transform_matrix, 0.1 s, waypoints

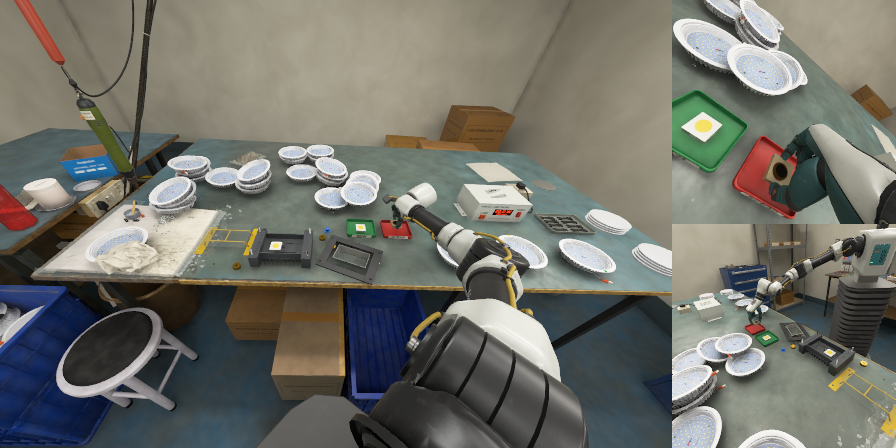R 387 -752 62, 0 0 -100, 71 -71 0, 22, tips 15 21 125, 15 71 125, 6 45 63, -10 43 56, -22 42 51. Base. Head -45 38. Camera 88 -68 643, 51 -55 -66, -70 -71 5
matrix: 0.706 0.708 0.001 0.387 0.708 -0.706 -0.001 -0.752 0.000 0.002 -1.000 0.062; gripper: 0.022; thumb: 0.015 0.021 0.125; index: 0.015 0.071 0.125; middle: 0.006 0.045 0.063; ring: -0.010 0.043 0.056; little: -0.022 0.042 0.051
base: 0.000 0.000 0.000
head: -0.784 0.662

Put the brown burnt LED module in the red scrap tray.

matrix: 0.700 0.714 0.002 0.398 0.714 -0.700 0.004 -0.747 0.004 -0.002 -1.000 0.041; gripper: 0.007; thumb: 0.016 0.039 0.121; index: 0.017 0.056 0.122; ring: -0.010 0.044 0.055; little: -0.021 0.041 0.051
base: 0.000 -0.001 0.000
head: -0.776 0.660
